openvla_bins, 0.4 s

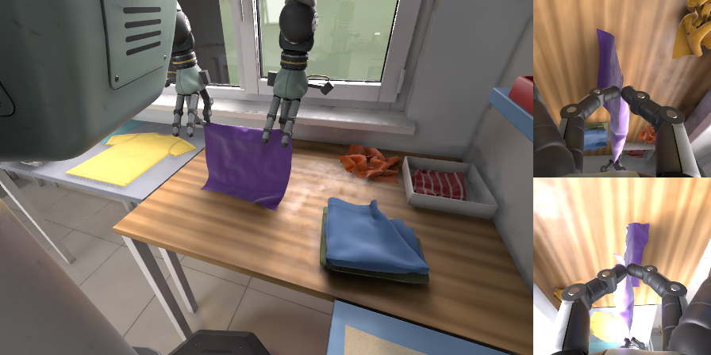R 53 -128 628, -5 80 60, -34 55 -76, 0, tips 0 -3 141, 23 103 129, 0 13 144, -23 102 129. L -178 -167 702, 17 79 59, 34 -61 72, 0, tips 0 8 143, 23 -102 129, 0 -10 144, -23 -103 129. Base. Camera 482, -5 -81 -58

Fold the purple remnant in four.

142 124 168 141 131 125 0 128 128 128 128 128 128 128 128 128 128 128 128 142 125 169 135 130 125 0 128 128 128 128 128 128 128 128 128 128 128 128 128 128 128
